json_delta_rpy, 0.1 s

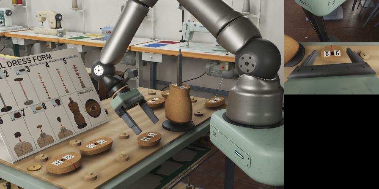R 289 -204 72, -51 50 -71, 70 71 0, 100. Base. Camera 580 881 492, -24 -93 -27, -97 25 -1

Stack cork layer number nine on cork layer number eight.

{"arm": {"position": {"x": -2.4, "y": 2.3, "z": -8.9}}}
